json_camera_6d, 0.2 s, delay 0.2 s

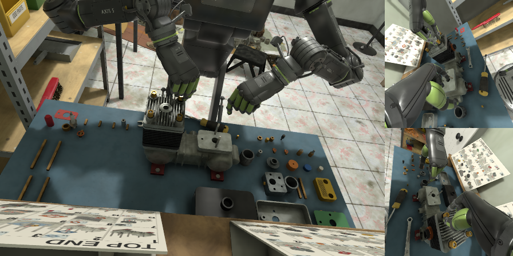R -30 -87 656, -16 66 73, 76 56 -34, 0, tips 15 37 124, 17 59 126, 6 45 63, -10 43 56, -22 41 51. L 144 -53 728, -18 64 75, 94 -12 32, 39, tips 15 -10 124, 15 -84 125, 7 -43 74, -10 -40 66, -21 -39 60. Base. Camera 662, 18 -65 -74
{"right": {"position": [-0.030, -0.087, 0.656], "rotation": [0.632, -0.496, 0.595, 0.757, 0.559, -0.338], "gripper": 0.000, "thumb": [0.015, 0.037, 0.124], "index": [0.017, 0.059, 0.126], "middle": [0.006, 0.045, 0.063], "ring": [-0.010, 0.043, 0.056], "little": [-0.022, 0.041, 0.051]}, "left": {"position": [0.144, -0.053, 0.728], "rotation": [-0.295, -0.757, 0.583, 0.939, -0.116, 0.325], "gripper": 0.039, "thumb": [0.015, -0.010, 0.124], "index": [0.015, -0.084, 0.125], "middle": [0.007, -0.043, 0.074], "ring": [-0.010, -0.040, 0.066], "little": [-0.021, -0.039, 0.060]}, "base": [0.000, 0.000, 0.000]}

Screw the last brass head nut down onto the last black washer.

{"right": {"position": [-0.030, -0.088, 0.658], "rotation": [0.976, 0.049, 0.210, 0.104, 0.745, -0.659], "gripper": 0.000, "thumb": [0.017, 0.052, 0.118], "index": [0.019, 0.042, 0.119], "middle": [0.006, 0.045, 0.063], "ring": [-0.010, 0.043, 0.056], "little": [-0.021, 0.041, 0.051]}, "left": {"position": [0.144, -0.053, 0.728], "rotation": [-0.295, -0.757, 0.583, 0.939, -0.116, 0.325], "gripper": 0.039, "thumb": [0.015, -0.009, 0.125], "index": [0.015, -0.084, 0.125], "middle": [0.007, -0.043, 0.074], "ring": [-0.010, -0.040, 0.065], "little": [-0.021, -0.039, 0.060]}, "base": [0.000, 0.000, -0.001]}
